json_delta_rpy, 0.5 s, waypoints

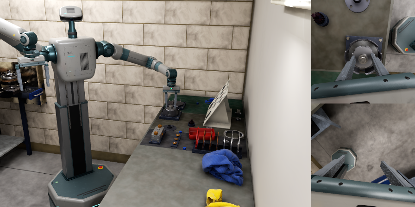R 466 -380 415, 0 0 -100, 0 -100 0, 128. L 434 596 80, 6 -5 -100, -60 -80 0, 54. Base. Camera 2116 -721 880, -77 54 -34, 57 82 1

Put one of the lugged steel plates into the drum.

{"right": {"position": {"x": 0.2, "y": -0.2, "z": -0.1}}, "left": {"position": {"x": 0.8, "y": 2.5, "z": 44.0}, "rotation": {"roll": -0.8, "pitch": -0.7, "yaw": -0.7}, "grip": 0.39}}
